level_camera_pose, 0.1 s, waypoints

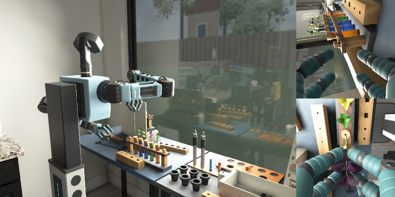R -93 337 1498, 0 100 0, -71 0 -70, 2, tips 19 -8 131, 19 10 130, -19 12 131, -19 -12 131. L -286 542 1598, 86 24 -44, -18 97 19, 30, tips 19 23 131, 19 -23 131, -19 -23 131, -19 23 131. Base. Camera 673, 0 18 98, 100 2 0
R477584624500600500429500430002t500500500i500500500m500500500r500500500 L428636650586524456482597519030t500500500i500500500m500500500r500500500 B500500500

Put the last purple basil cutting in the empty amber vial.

R477586624500600500429500430000t499507497i500489495m500486494r500513494 L428636650586525456482597519030t500500499m500499500 B501501500
